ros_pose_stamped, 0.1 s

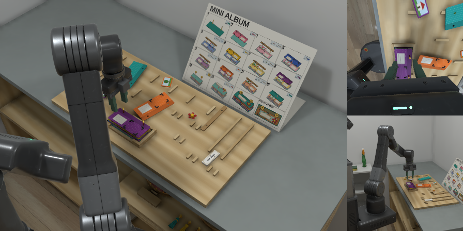R 502 178 109, -1 -4 -100, 97 -24 0, 42. Camera -380 -340 1145, 63 24 -74, 35 -94 0
pose: {position: {x: 0.5020, y: 0.1785, z: 0.1085}, orientation: {x: 0.787, y: 0.617, z: -0.018, w: 0.014}}
gripper: {position: 0.0417}

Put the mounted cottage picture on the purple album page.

pose: {position: {x: 0.5375, y: 0.2282, z: 0.0970}, orientation: {x: 0.748, y: 0.662, z: -0.048, w: 0.029}}
